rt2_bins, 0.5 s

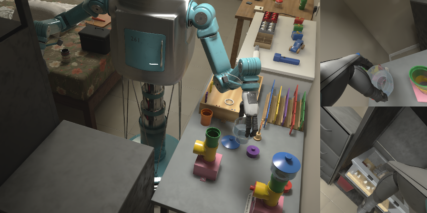R 360 -424 272, 0 0 -100, 100 0 0, 96, tips 15 -12 123, 21 106 124, 4 106 125. L 399 503 296, 0 0 -100, -90 -43 0, 78, tips 15 0 125, 22 -92 126, 4 -93 126. Base. Camera 1320 453 1112, -73 -23 -64, -31 95 2

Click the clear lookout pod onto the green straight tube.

0 128 128 128 128 128 128 0 128 128 128 128 128 128 128 128 128 133 56 158 129 128 98 87 128 128 128 128 128 128 128 128 128 128 128 128
